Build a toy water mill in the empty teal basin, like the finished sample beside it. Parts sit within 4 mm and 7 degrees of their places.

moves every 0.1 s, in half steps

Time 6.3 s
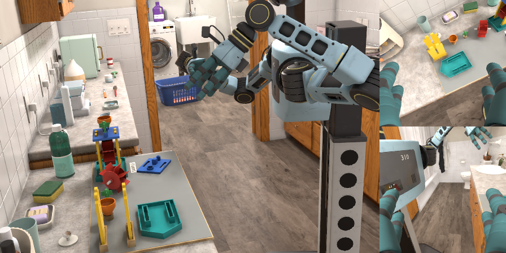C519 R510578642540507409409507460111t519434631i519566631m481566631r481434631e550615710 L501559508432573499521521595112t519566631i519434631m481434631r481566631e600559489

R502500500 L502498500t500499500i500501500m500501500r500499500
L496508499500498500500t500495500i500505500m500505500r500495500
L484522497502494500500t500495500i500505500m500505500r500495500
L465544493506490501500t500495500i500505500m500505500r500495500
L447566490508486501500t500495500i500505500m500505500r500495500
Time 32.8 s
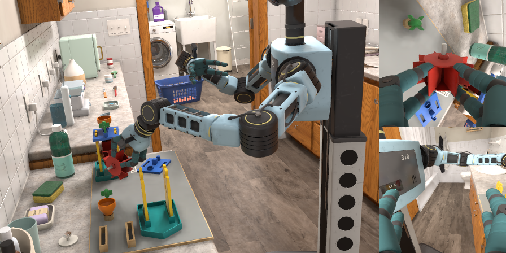C519 R510578642540507409409507460111t519434631i519566631m481566631r481434631e550615710 L439618554445574538439433542025t519521630i519480630m481479630r481520630e534585495

L554396416495554493500t500489497i500519493m500519493
L557400413493556493500
L559406409493556493500
L562414404493556493500
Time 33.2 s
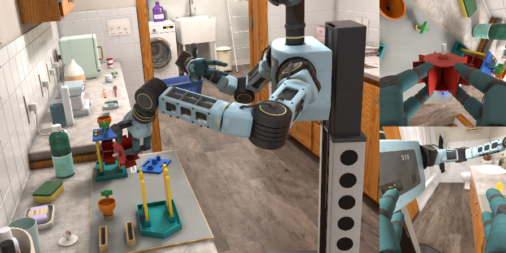C519 R510578642540507409409507460111t519434631i519566631m481566631r481434631e550615710 L447605542458577547449437558025t519521630i519480630m481479630r481520630e540578490

L565422400493554493500
L568432395491554494500t500490497r500481493
L571446391491554494500
L571466391491552496500
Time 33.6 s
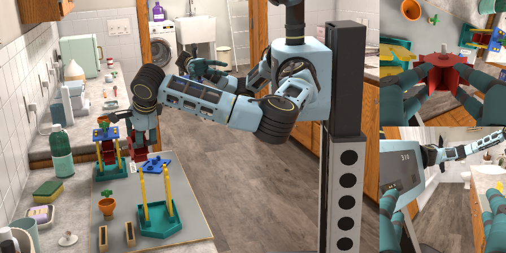C519 R510578642540507409409507460111t519434631i519566631m481566631r481434631e550615710 L458593524477581554468442575025t519521630i519480630m481479630r481520630e543575489

L568488399491550496500
L550520426492538497500
L533548455i500518493m500518493r500482493
L516562481
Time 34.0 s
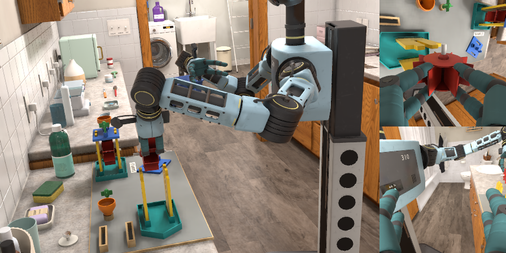C519 R510578642540507409409507460111t519434631i519566631m481566631r481434631e550615710 L466596513488583554482444581025t519521630i519480630m481479630r481520630e545574488

L507560493
L504542499498502500500
hold
hold
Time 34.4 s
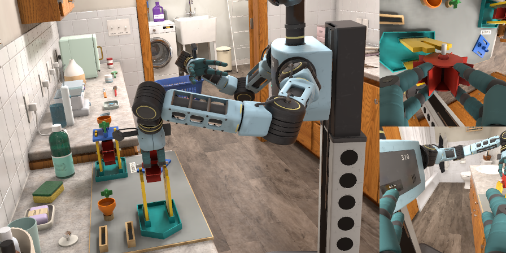C519 R510578642540507409409507460111t519434631i519566631m481566631r481434631e550615710 L466603512489584554483445582025t519521630i519480630m481479630r481520630e546575487

hold
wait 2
L504502503500498498500
L502508502501494496500
L502512502
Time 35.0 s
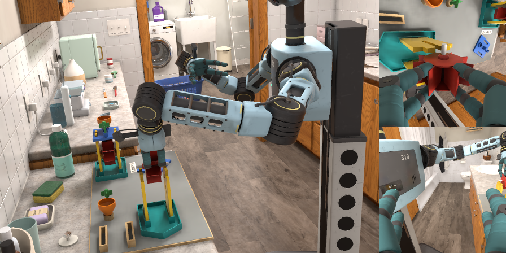C519 R510578642540507409409507460111t519434631i519566631m481566631r481434631e550615710 L466604513490584554482445582025t519521630i519480630m481479630r481520630e546575487

L502518502
L504528503
L504542503
L504554501
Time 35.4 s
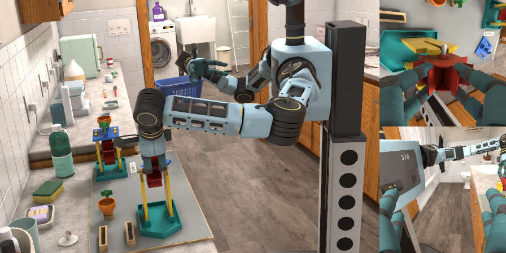C519 R510578642540507409409507460111t519434631i519566631m481566631r481434631e550615710 L466608513490584554480445581025t519521630i519480630m481479630r481520630e547575487

L502562500
L502566500
L502568500500500500500
L504564501
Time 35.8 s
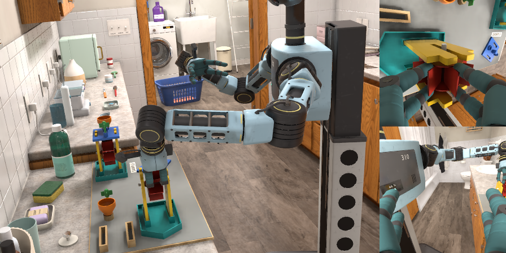C519 R510578642540507409409507460111t519434631i519566631m481566631r481434631e550615710 L466618513490584554480445581025t519521630i519480630m481479630r481520630e548577486

L504556501
L502536500
hold
L502506502
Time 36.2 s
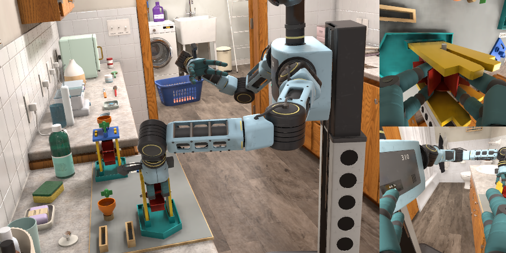C519 R510578642540507409409507460111t519434631i519566631m481566631r481434631e550615710 L466625513490583554480445581025t519521630i519480630m481479630r481520630e548578487

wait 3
Lt500492498i500513496m500514495r500486495
Lt500497500i500505499m500505499r500495499
Lt500501500i500499500m500499500r500501500
Lt500503500i500497500m500497500r500503500
Lt500505500i500495500m500495500r500505500
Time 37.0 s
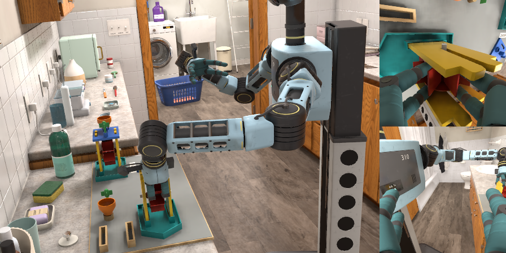C519 R510578642540507409409507460111t519434631i519566631m481566631r481434631e550615710 L466626513490583554480445581030t519524630i519478630m481477630r481523630e548578487

Lt500508500i500490500m500492500r500509500
Lt500508501i500492501r500510501
Lt500504501m500495501r500506501
hold
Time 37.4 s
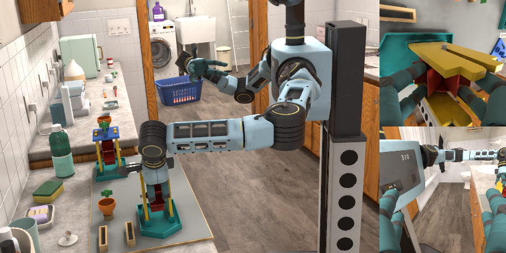C519 R510578642540507409409507460111t519434631i519566631m481566631r481434631e550615710 L466626513490584554480445581045t519532631i519470631m481470630r481531631e548578487

hold
L502496498i500499500
L503484492r500499500
L505468483
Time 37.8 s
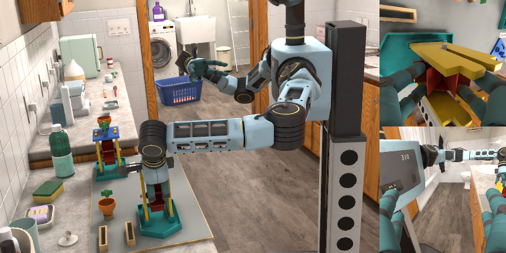C519 R510578642540507409409507460111t519434631i519566631m481566631r481434631e550615710 L466625512490584554480445581046t519531631i519469631m481469631r481531631e548578487

L507454473
L508446469
L510442467
L509440473498498498500
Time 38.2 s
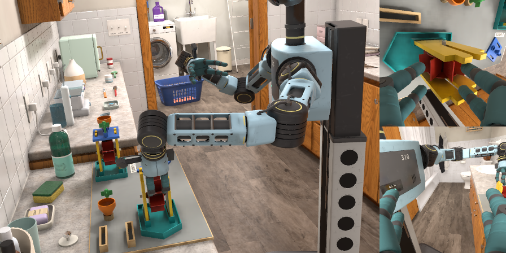C519 R510578642540507409409507460111t519434631i519566631m481566631r481434631e550615710 L467617507490584554480445581046t519531631i519469631m481469631r481531631e549577486

L502432500495490493500
L496426534492482488500
L488428575489476484500e470492511
L482438607487470481500e458494517
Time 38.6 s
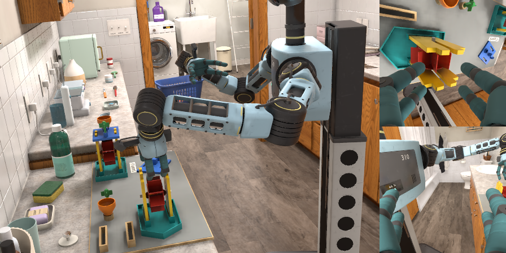C519 R510578642540507409409507460111t519434631i519566631m481566631r481434631e550615710 L466607512490586550469450581046t519531631i519469631m481469631r481531631e547575487

L482462629488468479500e451500522
L482488641488466477500
L484514643490466478500
L485532646490468476500
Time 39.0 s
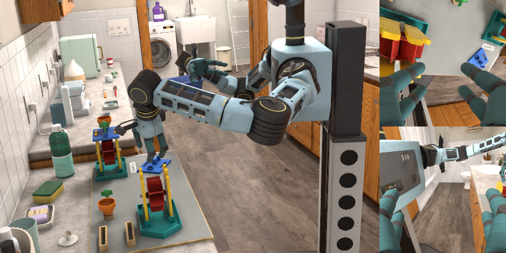C519 R510578642540507409409507460111t519434631i519566631m481566631r481434631e550615710 L463605533493590542450460577046t519531631i519469631m481469631r481531631e539576490

L486542644492468476500
L488546644492468476500
L488548642494468477500
L488548642496468477500
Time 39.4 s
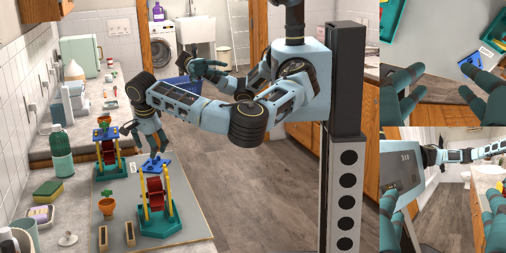C519 R510578642540507409409507460111t519434631i519566631m481566631r481434631e550615710 L460612555498593537433471568046t519531631i519469631m481469631r481531631e528580498

L488550640496468477500
L488550640496468477500
L486550640498468477500
L486550640498468477500
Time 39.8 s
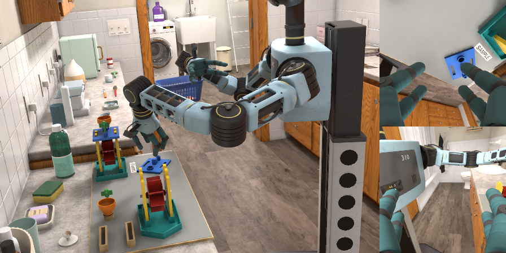C519 R510578642540507409409507460111t519434631i519566631m481566631r481434631e550615710 L458620576504593536419482556046t519531631i519469631m481469631r481531631e518583510

L486552640500466478500
L489554638500466476500
L491556628502468478500
L493556617504470478500
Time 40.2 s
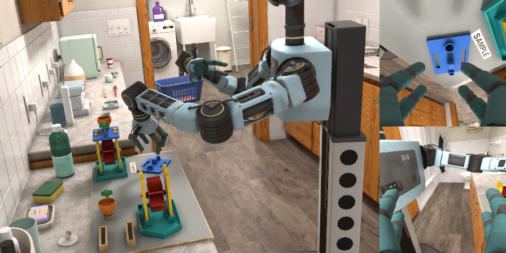C519 R510578642540507409409507460111t519434631i519566631m481566631r481434631e550615710 L456629597510592537409494541046t519531631i519469631m481469631r481531631e510587527

L495552591503476482500
L498544565505480487500
L501530537
hold
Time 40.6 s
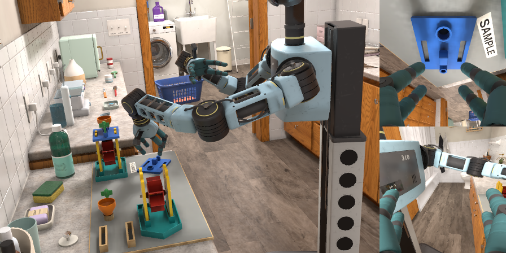C519 R510578642540507409409507460111t519434631i519566631m481566631r481434631e550615710 L455635608513591540405500532046t519531631i519469631m481469631r481531631e507589537

hold
L502500500
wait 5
L503500496
hold
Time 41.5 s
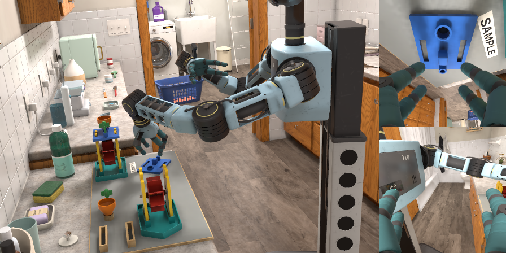C519 R510578642540507409409507460111t519434631i519566631m481566631r481434631e550615710 L455636608513591540405500531046t519531631i519469631m481469631r481531631e507590537

hold
hold
hold
L503518505
L506536511
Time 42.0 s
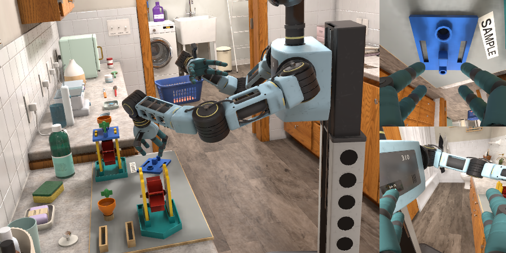C519 R510578642540507409409507460111t519434631i519566631m481566631r481434631e550615710 L455637608513591540405500531046t519531631i519469631m481469631r481531631e507590537

L507550516
L507548516
L504534511
hold
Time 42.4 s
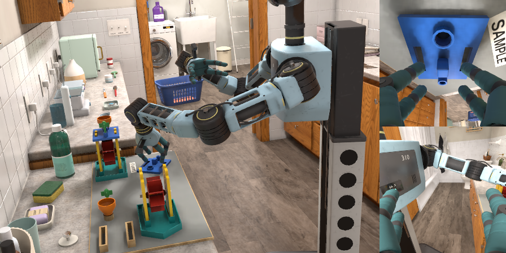C519 R510578642540507409409507460111t519434631i519566631m481566631r481434631e550615710 L456644611513591540405500531046t519531631i519469631m481469631r481531631e508593539

hold
L502500498
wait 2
Lt500495500i500505500m500505500r500494500
hold
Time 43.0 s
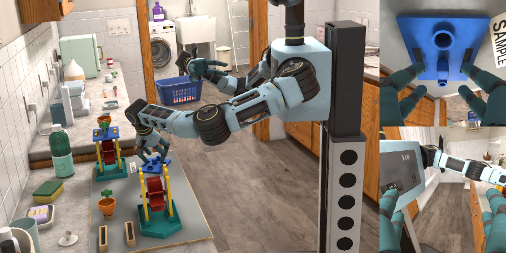C519 R510578642540507409409507460111t519434631i519566631m481566631r481434631e550615710 L456644611513591540405500531046t519531631i519469631m481469631r481531631e508593540

Lt500495500i500505500m500505500r500494500
Lt500495500i500505500m500505500r500494500
Lt500495500i500505500m500505500r500494500
Lt500495500i500505500m500505500r500494500
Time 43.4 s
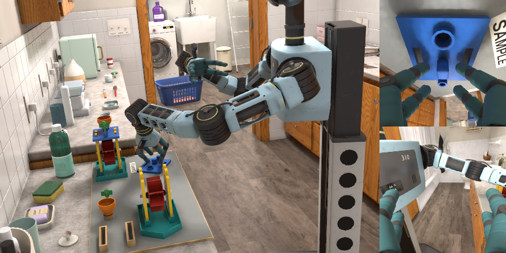C519 R510578642540507409409507460111t519434631i519566631m481566631r481434631e550615710 L456644611513591540405500531033t519524631i519475631m481475631r481524632e508593540

Lt500495500i500505500m500505500r500494500
Lt500495500i500505500m500505500r500494500
Lt500495500i500505500m500505500r500494500
Lt500495500i500505500m500505500r500494500
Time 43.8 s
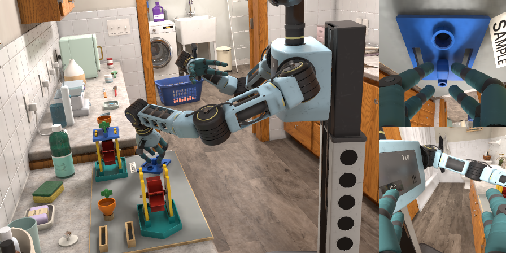C519 R510578642540507409409507460111t519434631i519566631m481566631r481434631e550615710 L456644611513591540405500531020t519517631i519482631m481481631r481516632e508593540

Lt500495500i500505500m500505500r500494500
Lt500495500i500505500m500505500r500494500
Lt500499500i500501500m500505500r500494500
Lm500505500r500494500
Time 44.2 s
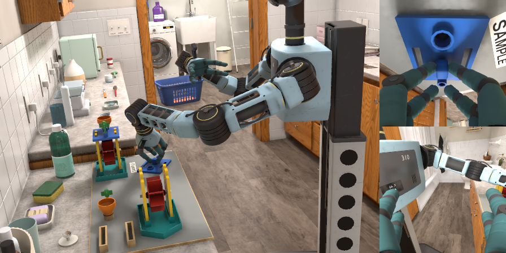C519 R510578642540507409409507460111t519434631i519566631m481566631r481434631e550615710 L456644611513591540405500531013t519514632i519484632m481487631r481509632e508593540

Lm500505500
Lm500505500
Lm500505500
Lt500496498i500505498m500504498r500495497
Lt500491496i500513495m500511494r500487493
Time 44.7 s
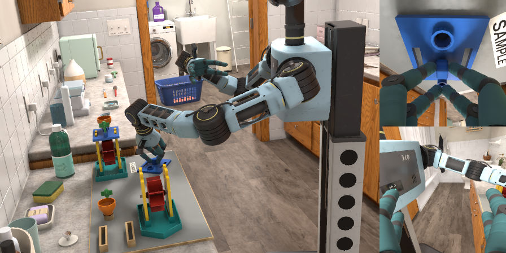C519 R510578642540507409409507460111t519434631i519566631m481566631r481434631e550615710 L456644611513591540405500531013t519514631i519484631m481492632r481506632e508593540

Lt500487494i500520491m500517490r500481489
L503488496t500487495i500521491m500518490r500480489
L504470491500498500500i500520491
L505450472500494500500
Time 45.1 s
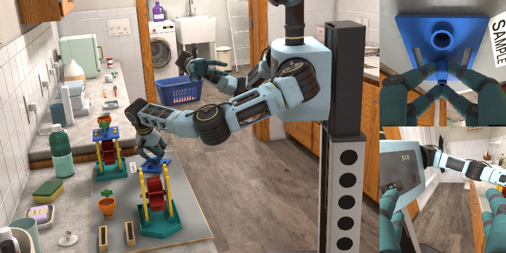C519 R510578642540507409409507460111t519434631i519566631m481566631r481434631e550615710 L456643611513591540405500531010t519512630i519486631m481493630r481504631e508593539

L508432445500488500500
L510424414500484500500
L512420392500480500500
L514420379500480500500
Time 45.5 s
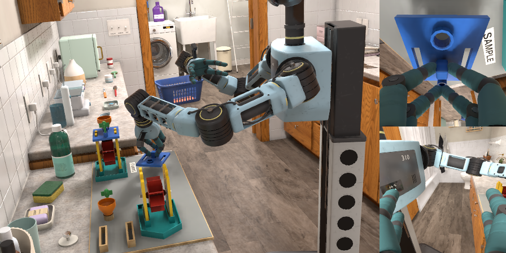C519 R510578642540507409409507460111t519434631i519566631m481566631r481434631e550615710 L457634603510591541403499525010t519512631i519486631m481493630r481504631e510590528

L515422373500480498500
L514424368500480498500
L514426368500480498500
L514426368498480498500
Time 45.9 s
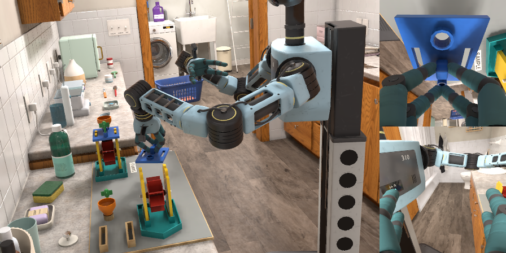C519 R510578642540507409409507460111t519434631i519566631m481566631r481434631e550615710 L459621581505590542401499513010t519512631i519486631m481493630r481504631e517585513

L514426368498480500500
L516428367498480500500
L516428367500480500500
L515432364500480498500
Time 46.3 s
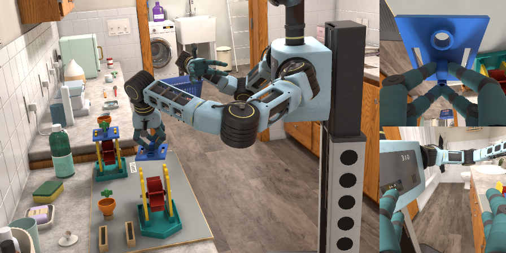C519 R510578642540507409409507460111t519434631i519566631m481566631r481434631e550615710 L460610561500591542400499502010t519512631i519486631m481493630r481504631e525581501

L515436364500480498500
L516446361500480498500
L516458359500480500500
L517474363498480500500
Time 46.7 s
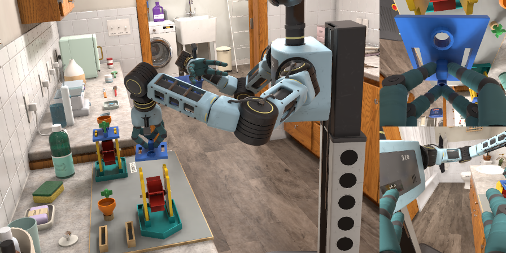C519 R510578642540507409409507460111t519434631i519566631m481566631r481434631e550615710 L462601539496590543400500491010t519512631i519486631m481493630r481504631e534576494

L517490375498480500500
L514508401498484500500
L510522435500488500500
L507524465
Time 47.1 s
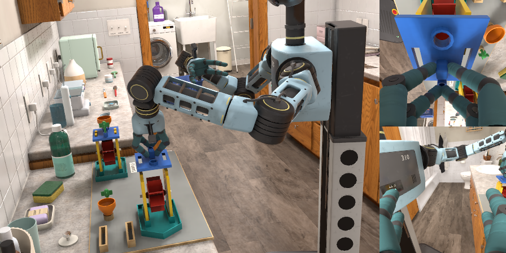C519 R510578642540507409409507460111t519434631i519566631m481566631r481434631e550615710 L464601522492590542402500482010t519512631i519486631m481493630r481504631e541575489

hold
L503508496498498500500
hold
hold
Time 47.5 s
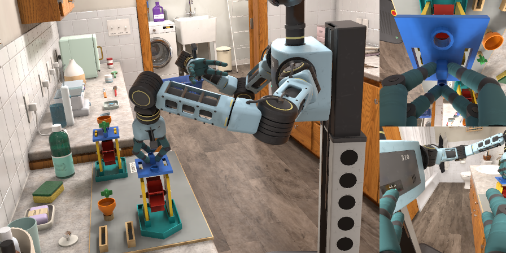C519 R510578642540507409409507460111t519434631i519566631m481566631r481434631e550615710 L464604520492591542402500480010t519512631i519486631m481493630r481504631e542575489

hold
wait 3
L503498505
hold
hold
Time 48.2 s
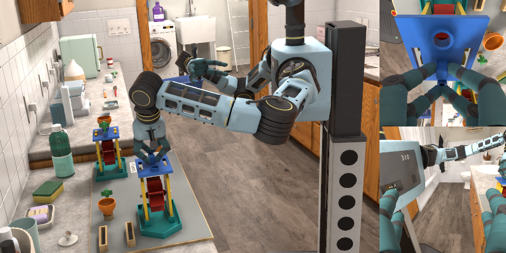C519 R510578642540507409409507460111t519434631i519566631m481566631r481434631e550615710 L464604521492591541402500480010t519512631i519486631m481493630r481504631e542575489

hold
hold
L502502502
L500506502500502500500
L500510502
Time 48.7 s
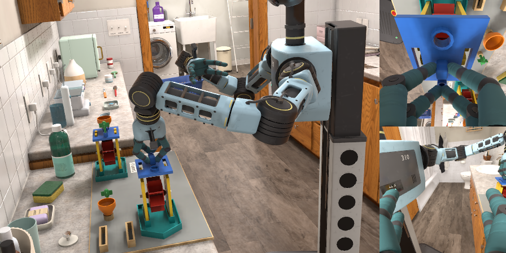C519 R510578642540507409409507460111t519434631i519566631m481566631r481434631e550615710 L464605521492591542402500481010t519512631i519486631m481493630r481504631e542575489

L500514502
L502516500
L502518500
L502518500
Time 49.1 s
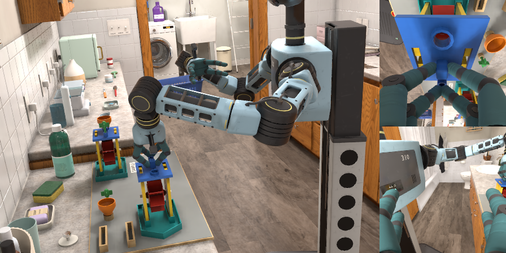C519 R510578642540507409409507460111t519434631i519566631m481566631r481434631e550615710 L464607521492591542402500481010t519512631i519486631m481493630r481504631e542576489

L502518502
hold
L504508503
hold
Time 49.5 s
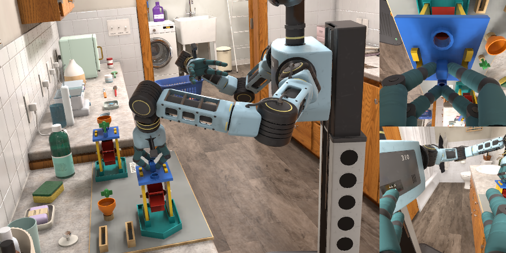C519 R510578642540507409409507460111t519434631i519566631m481566631r481434631e550615710 L464610521492591542402500481010t519512631i519486631m481493630r481504631e543576489

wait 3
Lt500494498i500511496m500509496r500490495
Lt500501500i500499500m500499500r500499500
Lt500502500i500498500m500498500r500502500
Lt500504500i500496500m500496500r500504500
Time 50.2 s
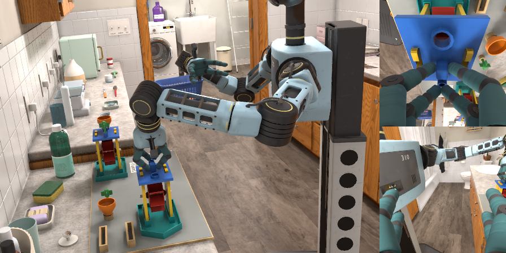C519 R510578642540507409409507460111t519434631i519566631m481566631r481434631e550615710 L464610521492591541402500481014t519514631i519484631m481491631r481505631e543576489

Lt500508500i500492500m500490500r500514500
L502498500t500508500i500493500r500514500
Lt500503500i500498500
Li500502500m500496500
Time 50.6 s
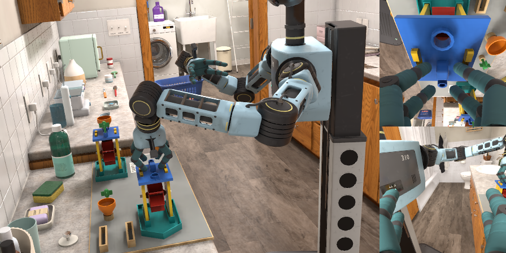C519 R510578642540507409409507460111t519434631i519566631m481566631r481434631e550615710 L464610521492591542402500481027t519521631i519478631m481482631r481518631e543576489

hold
hold
L502490498
L503474492
L504460489498500500500
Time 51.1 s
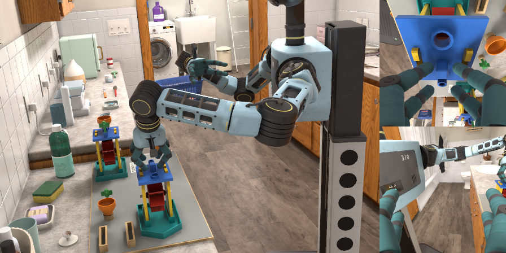C519 R510578642540507409409507460111t519434631i519566631m481566631r481434631e550615710 L464609520492591542402500481024t519520631i519480631m481480631r481520631e543576489

L505454487494502499500
L502458488486506497500
L497468493476510496500
L490478498467512494500
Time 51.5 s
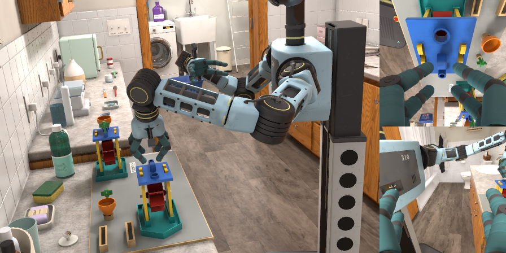C519 R510578642540507409409507460111t519434631i519566631m481566631r481434631e550615710 L464602518494593537401500483024t519520631i519480631m481480631r481520631e540575490

L483486505458516494500
L476490508454518496500e440486538
L472494511452518497500
L467500512452520497500
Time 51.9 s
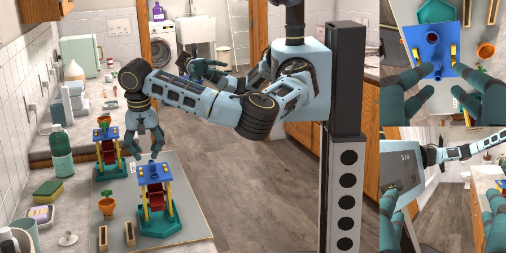C519 R510578642540507409409507460111t519434631i519566631m481566631r481434631e550615710 L461601518499599516400500492024t519520631i519480631m481480631r481520631e532573495

L463504515451520499500e445478543
L458508517453520500500e447480545
L454512516453522501500e450482550
L452514518453522503500e452490552
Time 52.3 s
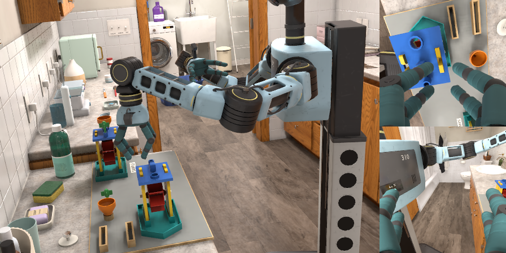C519 R510578642540507409409507460111t519434631i519566631m481566631r481434631e550615710 L454602520501600491400501503024t519520631i519480631m481480631r481520631e524570502

L450518519452524505500e454496552
L447522523454526508500e458500551
L447524523456526508500e462500552
L445530524457528510500
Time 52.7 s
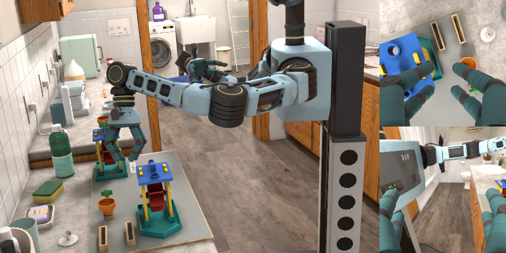C519 R510578642540507409409507460111t519434631i519566631m481566631r481434631e550615710 L447605522496595469401501514024t519520631i519480631m481480631r481520631e517570509

L445536524457530510500
L444542526461532513500
L445550524463534514500
L451558522467536514500
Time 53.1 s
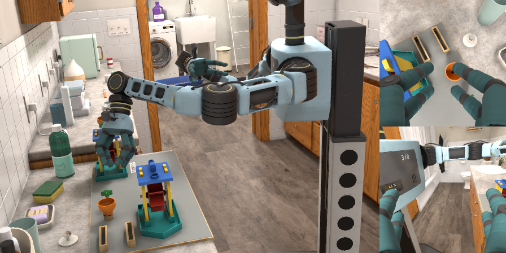C519 R510578642540507409409507460111t519434631i519566631m481566631r481434631e550615710 L438610525485586451404500529024t519520631i519480631m481480631r481520631e513571516

L458568517469538515500
L474572509475542514500
L490576498479542512500
L502568490486538510500
